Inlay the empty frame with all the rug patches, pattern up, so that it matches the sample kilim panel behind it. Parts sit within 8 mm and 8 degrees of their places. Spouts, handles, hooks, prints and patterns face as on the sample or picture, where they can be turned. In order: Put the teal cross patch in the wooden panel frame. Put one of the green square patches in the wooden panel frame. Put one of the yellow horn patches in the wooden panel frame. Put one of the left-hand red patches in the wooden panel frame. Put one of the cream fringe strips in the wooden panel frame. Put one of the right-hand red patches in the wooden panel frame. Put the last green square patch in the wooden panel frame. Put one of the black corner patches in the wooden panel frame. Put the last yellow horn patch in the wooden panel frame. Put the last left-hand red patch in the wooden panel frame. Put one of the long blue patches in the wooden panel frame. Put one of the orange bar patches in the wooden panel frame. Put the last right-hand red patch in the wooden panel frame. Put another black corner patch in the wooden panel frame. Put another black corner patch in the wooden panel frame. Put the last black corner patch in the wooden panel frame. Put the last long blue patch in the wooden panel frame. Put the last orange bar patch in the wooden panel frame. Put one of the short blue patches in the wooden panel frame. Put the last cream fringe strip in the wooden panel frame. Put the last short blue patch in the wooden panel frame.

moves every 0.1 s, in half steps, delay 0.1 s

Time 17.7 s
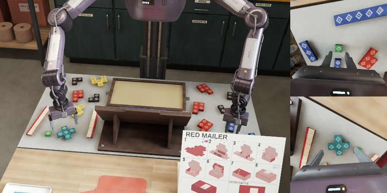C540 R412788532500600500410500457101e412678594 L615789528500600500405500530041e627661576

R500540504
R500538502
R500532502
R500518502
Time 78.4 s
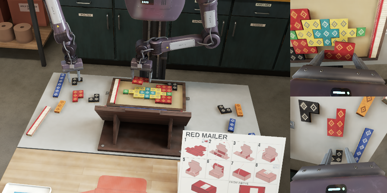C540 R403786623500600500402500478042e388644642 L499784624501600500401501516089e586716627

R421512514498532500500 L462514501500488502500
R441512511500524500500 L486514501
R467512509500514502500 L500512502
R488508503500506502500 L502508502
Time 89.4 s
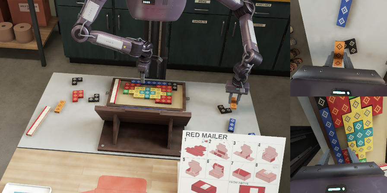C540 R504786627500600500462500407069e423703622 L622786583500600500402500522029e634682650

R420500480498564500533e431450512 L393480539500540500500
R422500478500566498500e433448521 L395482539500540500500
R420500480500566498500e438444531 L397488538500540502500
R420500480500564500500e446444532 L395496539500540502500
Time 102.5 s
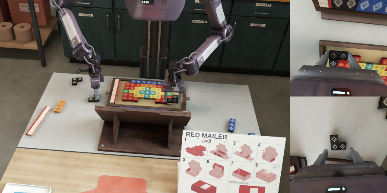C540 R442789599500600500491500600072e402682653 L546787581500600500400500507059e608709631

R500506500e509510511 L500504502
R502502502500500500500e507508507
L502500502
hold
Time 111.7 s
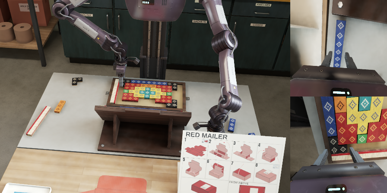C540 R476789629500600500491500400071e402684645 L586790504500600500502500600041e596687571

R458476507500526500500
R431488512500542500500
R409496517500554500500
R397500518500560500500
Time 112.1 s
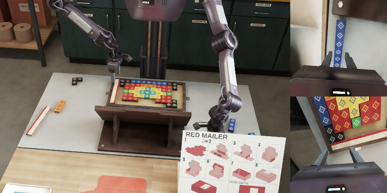C540 R461786631500600500462500407071e395672646 L586790504500600500502500600041e596687571

R391500519500564500500
R391500519500566500500
R391500519500566500500
R393500517500564500500
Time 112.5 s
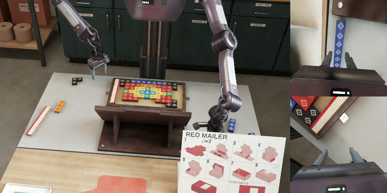C540 R437786635500600500423500437071e390655644 L586790504500600500502500600041e596687571

R391506517500564500500
R397512518500562500500
R415514517500552500500
R437512513500538502500
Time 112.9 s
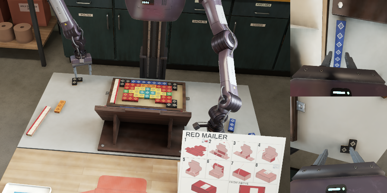C540 R415788638501600500403501477071e388647641 L586790504500600500502500600041e596687571

R462510507500522502500
R484510503498510500500 L502498504
R498508502498504500500
hold
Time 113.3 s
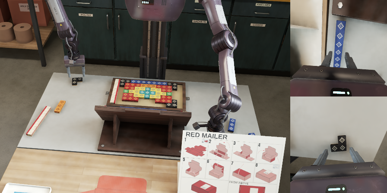C540 R409790639500600500401500488071e388648642 L586790504500600500502500600041e596687571

R502500502
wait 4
R502498500
hold
hold
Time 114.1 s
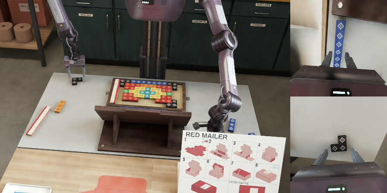C540 R409791639500600500401500488071e388648642 L586790504500600500502500600041e596687571

R502498502
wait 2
R502508502
R502516500
R502522500
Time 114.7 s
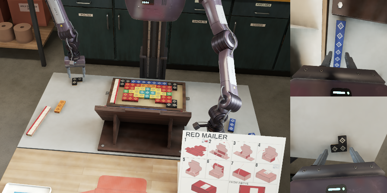C540 R409792639500600500401500488071e389650642 L586790504500600500502500600041e596687571

R500524500
R500522502
R502516502
R504508502
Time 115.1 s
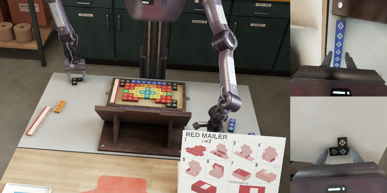C540 R409797639500600500401500488071e390655644 L586790504500600500502500600041e596687571

R500502502502500502485
hold
R502498502500500500500
hold
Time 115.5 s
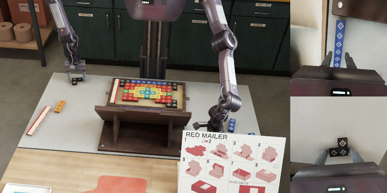C540 R409798639500600501401500488060e390655644 L586790504500600500502500600041e596687571

hold
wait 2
R502488502500500500496
R502476502
R506466498500496500500
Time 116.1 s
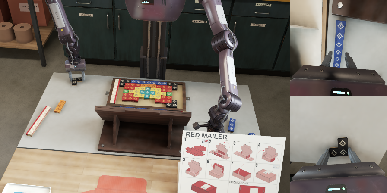C540 R409796639500600501401500488059e389652643 L586790504500600500502500600041e596687571

R515462493498492500500
R534462477498480500500
R557468461500466500500
R576474446500454502500
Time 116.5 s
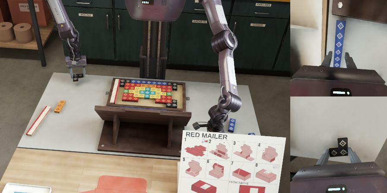C540 R415788635500600500403500477059e388647641 L586790504500600500502500600041e596687571

R587478437500448500500
R591480437500446500500
R591484437500446500500
R591490435500446500500e516574495
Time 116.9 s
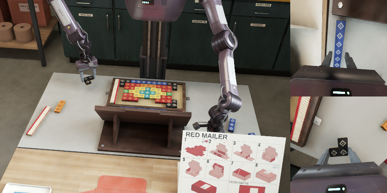C540 R434784621500600500420500441059e390656642 L586790504500600500502500600041e596687571

R589496435500446500500e523586484
R589498435500446500500
R589500437500446500500
R589500439500446500500
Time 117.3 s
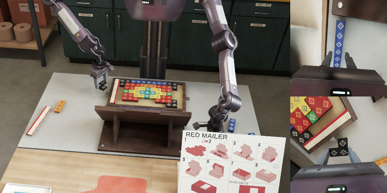C540 R454783606500600500451500413059e396676637 L586790504500600500502500600041e596687571

R586500441500448502500
R572504450498458502500
R553512464500468500500
R530516480500480498500
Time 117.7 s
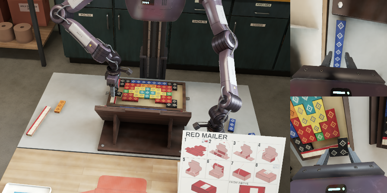C540 R471784593499600500485500401059e407691628 L586790504500600500502500600041e596687571

R513514493500492500500
R504512502500498500500
R500510502
R498508502
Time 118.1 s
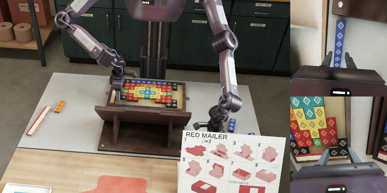C540 R474787591500600500492500400059e409693627 L586790504500600500502500600041e596687571

hold
hold
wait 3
R498500502
hold
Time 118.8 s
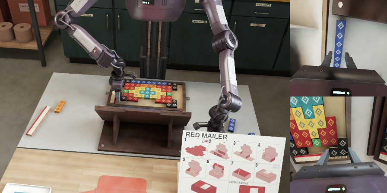C540 R474788591500600500492500400059e409693627 L586790504500600500502500600041e596687571

hold
R500500504
hold
R500500502 L500498504
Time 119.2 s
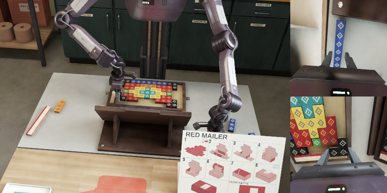C540 R473788591500600500492500400059e409693627 L586790504500600500502500600041e596687571

R500506502 L500502504500502500500
R502512502 L500506502
R502514502 L500506502
R500514502 L502508502
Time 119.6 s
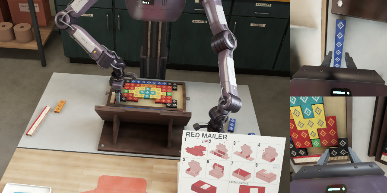C540 R474790591500600500492500400059e410694627 L586792504500600500503500600041e594687570

R500514502 L502514500498500500500
R500512502 L500520502
R498508502 L500520502e463494487
R500506502 L500514504
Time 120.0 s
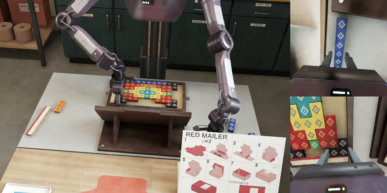C540 R474793591500600500492500400059e410694627 L586796503500600500503500600041e589686568

L499508508
R500500502498500500512 L500500506500500500484
Le498500500
R500500502500500500500
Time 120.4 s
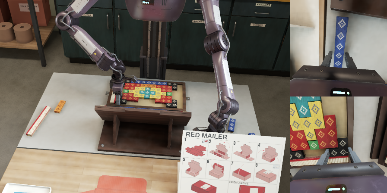C540 R474794591500600499492499400060e410694627 L586798503500600500503500600041e587686568

hold
hold
hold
R500496500 L500494506
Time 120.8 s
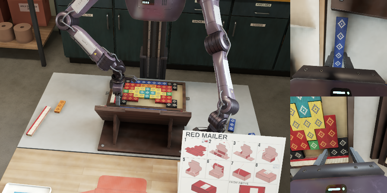C540 R474794592500600500492500400071e410694627 L586798503500600500503500600029e587686568

R500488500 L500482504500500500495
R498476502 L500464504
R496466502500502500500 L500436506
R488464503500508500470 L501416508
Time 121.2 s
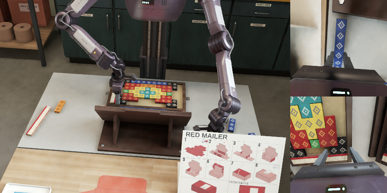C540 R473789591500600500491500400071e409693627 L586790503500600500503500600029e596688572

R470476498500520500500 L501408512
R447490494500532500500 L503412518
R429496492500542500500 L509434539e543508533
R419498490500548500500 L515460567
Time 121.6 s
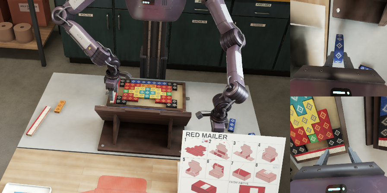C540 R463786590500600500468500405047e404687631 L588773508500600500503500600029e609688579

R417500491500550500500 L521480589e563510563
R419500492500552500500 L526492600500502500500e577488564
R419500490500552500500 L527500606e581468562
R417500489500552500500 L523500607e579452556
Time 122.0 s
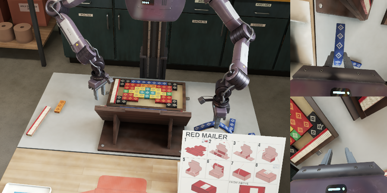C540 R444786587500600500434500425041e398678635 L593770529501600499504501600029e626686594

R417498489500550500500 L519500607e569448557
R417498491500550500500 L517500607502502502500e557454560
R417500491498552500500 L513500607e549454558
R417500491498552500500 L507500608
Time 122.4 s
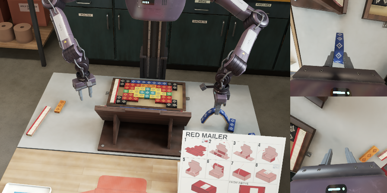C540 R426786585500600500410500457041e394671637 L597771553500600500505500600029e640675607

R417498491500550500500 L496498607
R419500488500550500500 L484498604
R419506488500550500500 L465500595500502500500
R421512490500548500500 L445500587
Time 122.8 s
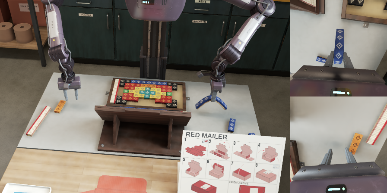C540 R407786582500600500400500495041e393668637 L593770575500600500506500600029e646665616

R435514493500540500500 L423500566
R452512496500530500500 L407500548
R472512498500518500500 L400500532500502500500
R490510499500508500500 L397500518
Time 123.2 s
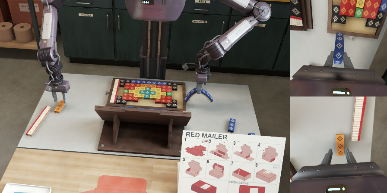C540 R396789581500600500402500519041e394671637 L573770587500600500506500600029e640678615

R498506500 L396500508
L396500504e417580444
R502500502 L400500502500502502500e415550418
L404498498e417522392
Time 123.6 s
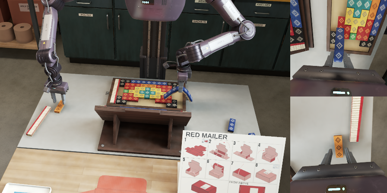C540 R395791581500600500402500520041e394672637 L550771588500600500507500600029e622695604

L401498496e408500377
L401500494e396488384
L401500494500500498500e390488406
L401498494500502500500e388482425
